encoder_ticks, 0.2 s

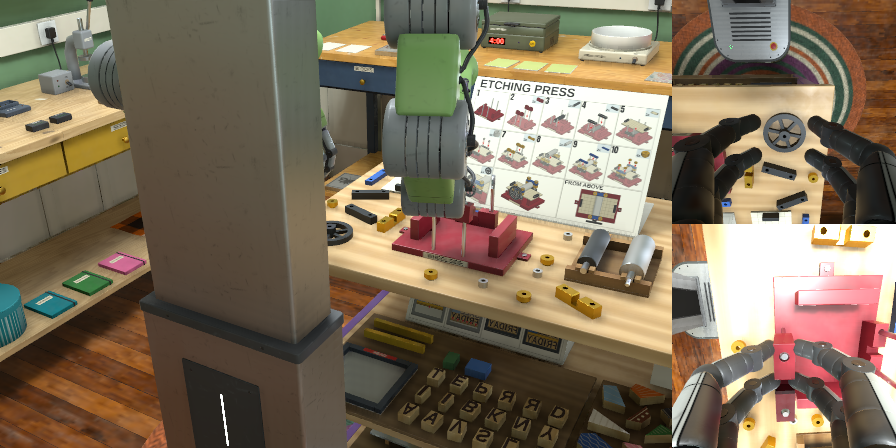R joints -19 -21 56 79 124 148 140, 425 -62 131, 2 7 -100, 100 1 2, 13, tips 19 -14 145, 18 15 145, -18 12 146, -18 -12 145. L joints -2 -53 76 95 107 163 17, 333 188 176, 0 0 -100, 4 100 0, 44, tips 18 30 146, 18 -30 146, -18 -30 146, -18 29 146. Torso joints 810. Base. Camera -787 -594 715, 76 49 -43, 52 -85 -4
1830,1813,2687,2951,3456,3729,3643,13,19,-14,145,18,15,145,-18,12,146,-18,-12,145,2022,1448,2909,3129,3262,3902,2240,44,18,30,146,18,-30,146,-18,-30,146,-18,29,146,810,0,0,2048

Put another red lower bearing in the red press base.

1830,1814,2682,2954,3458,3725,3647,0,19,18,126,18,-28,115,-18,-31,113,-18,28,117,2022,1447,2908,3130,3262,3902,2240,44,18,30,146,18,-30,146,-18,-30,146,-18,30,146,810,0,0,2048
